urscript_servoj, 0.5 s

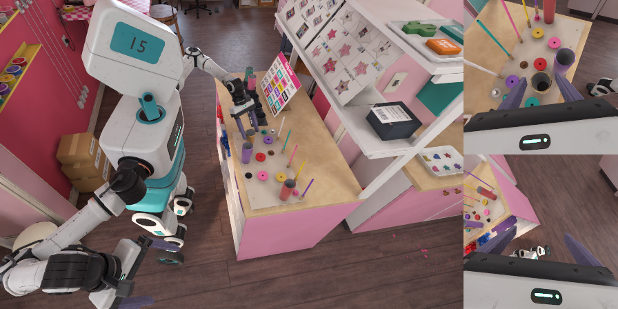R joints 95 127 -49 120 -56 104 -150, 211 -466 1191, 42 19 -89, -33 -88 -34, 128. L joints 71 83 -75 126 -93 53 -2, 442 252 989, 40 -40 -82, -70 -71 1, 76. Torso joints 401. Base. Camera 378 -573 1878, -2 61 -80, 100 9 4
servoj([1.6626, 2.2128, -0.8578, 2.0946, -0.9716, 1.8145, -2.6224]) # right
rq_move(0) # right
servoj([1.2351, 1.4493, -1.3059, 2.2039, -1.6185, 0.9316, -0.0330]) # left
rq_move(103) # left
set_torso([0.401])
set_base([0.000, 0.000, 0.0000])

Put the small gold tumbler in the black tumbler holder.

servoj([1.2258, 1.4486, -1.3105, 2.2030, -1.6288, 0.9212, -0.0325]) # left
rq_move(183) # left
set_base([0.000, 0.000, -0.0002])
